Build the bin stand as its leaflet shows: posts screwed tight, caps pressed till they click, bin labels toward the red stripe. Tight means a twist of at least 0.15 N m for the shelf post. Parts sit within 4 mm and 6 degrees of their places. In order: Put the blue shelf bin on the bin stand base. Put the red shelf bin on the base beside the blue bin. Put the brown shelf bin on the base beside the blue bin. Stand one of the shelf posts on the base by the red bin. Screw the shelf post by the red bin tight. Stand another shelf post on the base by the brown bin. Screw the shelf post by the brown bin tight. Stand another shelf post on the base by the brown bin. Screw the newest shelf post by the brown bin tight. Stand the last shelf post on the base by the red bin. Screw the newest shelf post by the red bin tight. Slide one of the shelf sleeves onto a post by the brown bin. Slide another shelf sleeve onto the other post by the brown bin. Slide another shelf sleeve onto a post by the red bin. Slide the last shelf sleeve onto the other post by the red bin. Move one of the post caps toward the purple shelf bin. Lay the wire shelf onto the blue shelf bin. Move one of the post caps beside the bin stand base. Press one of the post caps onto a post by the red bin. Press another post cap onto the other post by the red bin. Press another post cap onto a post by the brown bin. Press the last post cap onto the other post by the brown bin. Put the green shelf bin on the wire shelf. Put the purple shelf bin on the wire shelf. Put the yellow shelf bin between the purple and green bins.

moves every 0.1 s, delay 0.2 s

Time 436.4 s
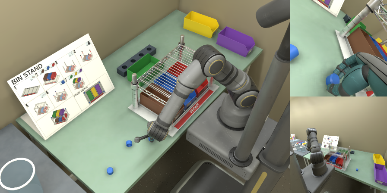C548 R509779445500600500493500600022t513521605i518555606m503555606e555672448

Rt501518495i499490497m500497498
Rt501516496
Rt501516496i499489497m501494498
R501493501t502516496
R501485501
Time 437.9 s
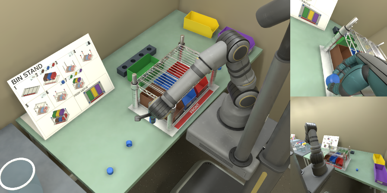C548 R509746448499600500494500600018t513523605i518554606m503553605e574660454

R519444556501504500500
R521451563501504500500
R523459568501504500500
R524466571500505500500
R525472574500505500500
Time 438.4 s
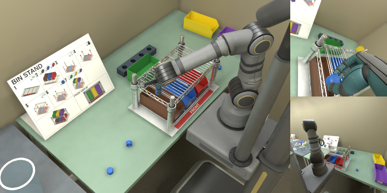C548 R515722465500600500498500600018t513522605i517554605m503553605e593656457

R525476575500505500500
R526481577501505499500
R526485577501505499500
R526488578501505499500
R526491578501505500500
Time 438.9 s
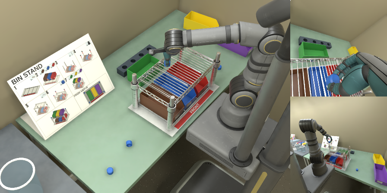C548 R525710493500600499504501600018t513522605i517554605m503553605e604656457

R527494579501506500500
R527497579501506500500
R526500579501506500500
R526503578501505500500
R524511574501505500500
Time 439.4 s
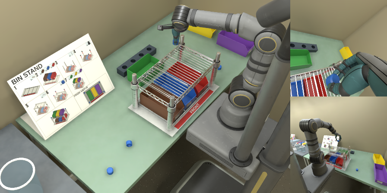C548 R535707523500600499512501599018t513523605i517554605m503553605e603656459

R522518567501504500500
R518527554501503500500
R513532540501503501500
R508533525
R504530514
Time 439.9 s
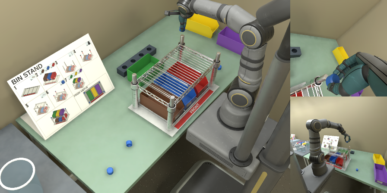C548 R544711551501600499518501598018t513523605i517554605m503553605e592656465

R501520506
R500511503
hold
hold
hold
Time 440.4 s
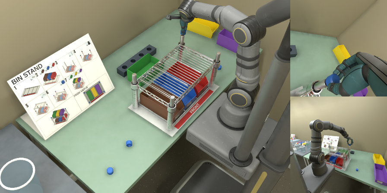C548 R546721557500600500520500598018t513523605i517554605m503553605e588657468

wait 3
R499501500
R498502499
R498504499
R499504500
R500504500
R500504501
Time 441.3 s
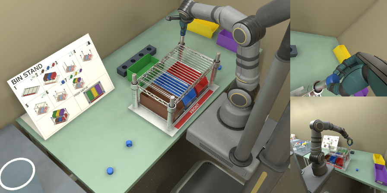C548 R546722557500600500520500598018t513523605i517554605m503553605e588657469

R500504501
R500504501
R500505500
R500505500
R500505500
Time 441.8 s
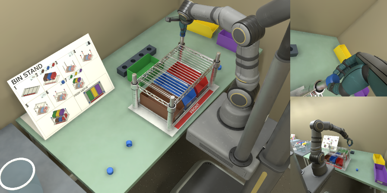C548 R546724557500600500520500598018t513523605i517554605m503553605e588657469

R500505501
R500505501
R500504500
hold
hold
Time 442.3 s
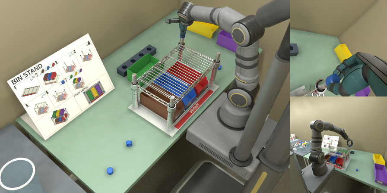C548 R546726557500600500520500598018t513523605i517554605m503553605e587657469

hold
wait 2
R500501501t503528489i500481493m500490496
R500503501t503530487i499480492m500489495
R500505501
R500508500
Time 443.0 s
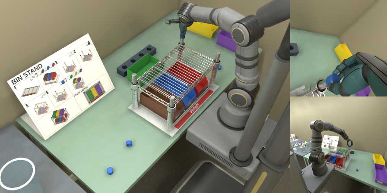C548 R546726557500600500520500598018t513523604i519553606m503553605e587657469

R500510500
R500512500
R501512500499500499500i502479491m502490496
hold
hold
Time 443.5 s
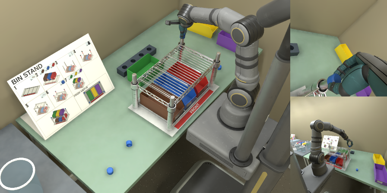C548 R546727557499600501519499598017t513523604i515554605m502553605e587657469

Ri496482493
hold
hold
R500503501t502522492i497486495m501491497
R500500500t500508498i500494498m500497499
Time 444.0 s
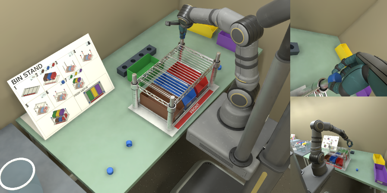C548 R546728557500600501519499598016t513525604i520553605m503554605e586657469

R500498500t500499500i502499500m500501500
Rt500499500i501500500
Rt500498500i501501500m500502500
Rt500498500i500502499m500502500
Rt500495500i500506499m500506500
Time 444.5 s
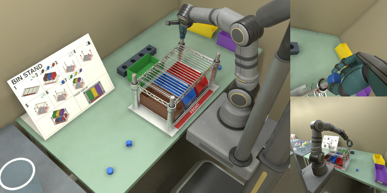C548 R546728557500600500520500598020t513522604i522555606m502556605e587657469

Rt500490500i498513499m501512500
Ri497511500m501510500
Rm501506500
R500498501i497502500
R500491501501500500500
R501481501
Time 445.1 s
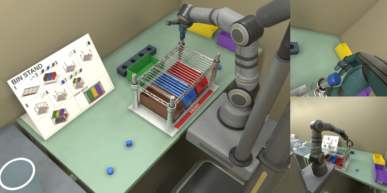C548 R546728557500600500519500598041t513513604i520567605m503567605e587657469

R508471501501506500500
R517465502500514500500
R530472503500525500500
R541483503500534500500
R549495503500541500500
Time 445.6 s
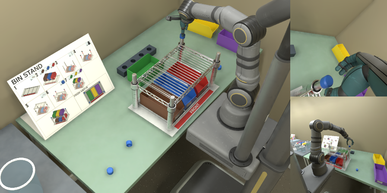C548 R548720557500600501524499597043t513512604i518567605m503567605e589657468

R552503503500544500500
R553509504500545500500
R554513504500545500500
R554519504500544499500
R554525503499544499500
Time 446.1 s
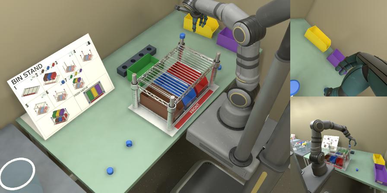C548 R565717558499600501569500573043t513512604i518567605m503567605e588657470

R554535503499544499500
R552545503500544500500
R548557503500540500500e474520535
R542566503500535500500
R533570503500527500500
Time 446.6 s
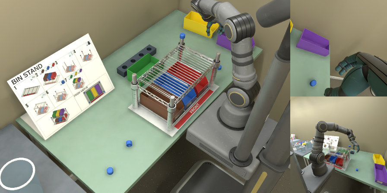C548 R586728559500600500598500521043t513512604i518567605m503567605e582660478

R524569502500520500500
R516563501500513500500
R510556500500508500500
R505545500
R502535500
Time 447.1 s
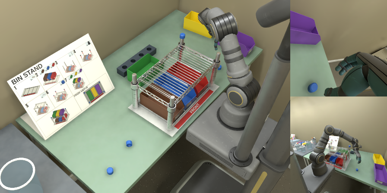C548 R599754560500600500599500484043t513512604i518567605m503567605e573670492

R501522500
hold
hold
R500501500
hold
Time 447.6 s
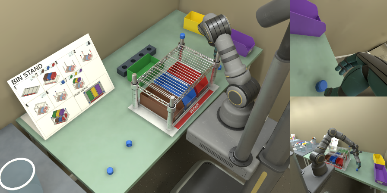C548 R600767560500600500598500481043t513512604i518567605m503567605e570676498

hold
R500509499
R500518498500501500500
R500524498
R500525500
R500522500
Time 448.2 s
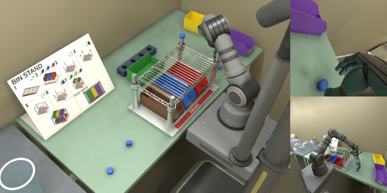C548 R600769560500600500598500481043t513512604i518567605m503567605e569677498

R500519500
R500515500
R500510500
R500506500
hold
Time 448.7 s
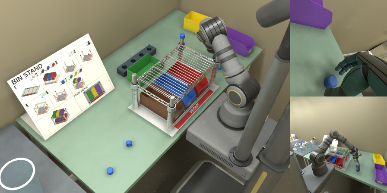C548 R600778559500600500598500480043t513512604i518567605m503567605e567681502

hold
hold
hold
Rt500506500i500495500m500495500
hold
Rm500495500
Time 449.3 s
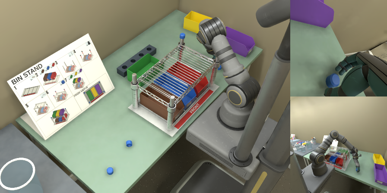C548 R600780559500600500598500480043t513512604i518567605m503567605e567682502

Rt500504500i500496500m500495500
Rt500503500i500496500m500495500
Ri500496500m500495500
Rt499503500i500496500m500495500
Rt499503500i500496500m500495500
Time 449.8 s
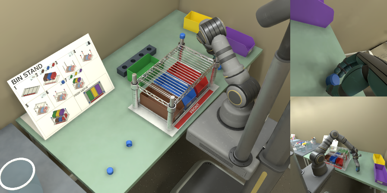C548 R600780559500600500598500480028t513519604i518560605m503559605e567682502

Rt500503500i500496500m500495500
Rt500504500i500496500m500495500
Rt500499500i500496500m500500499
Rt500503500i500499500m500498499
Rt501511497i500495498m500496498
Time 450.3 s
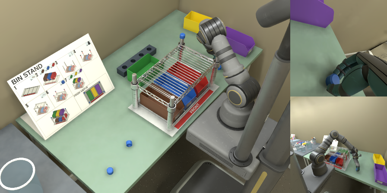C548 R600779559500600500598500480021t513520604i518555605m503553606e567682502

Rt502519495i499491497m500494498
R500497501t501515496i499493497
R500490501i499492498
R500480501i500492498
R500469500m501494498
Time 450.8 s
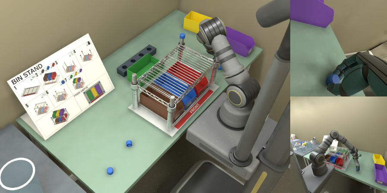C548 R600779559500600500598500480019t513522604i517554605m503553605e567682502

R500457500
R500444500
R499435499
R499428497t501516496i499491497
R497425493t501518495i499489497m500493498
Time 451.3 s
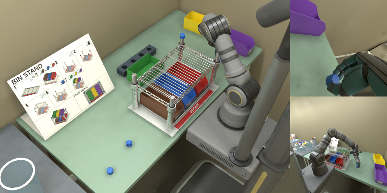C548 R600765560500600500598500480019t513522604i518554605m504553605e569676497

R496424488t501520494i499488496m500492497
R492425481
R489428474
R484435464
R480444454
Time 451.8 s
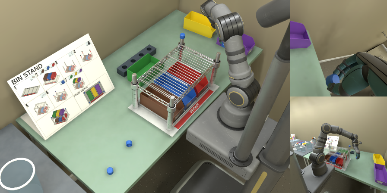C548 R598736556500600501598500480018t513522604i517554605m503553605e577665485

R477457446
R475470442
R476484445499499500500
R479498452
R484509464
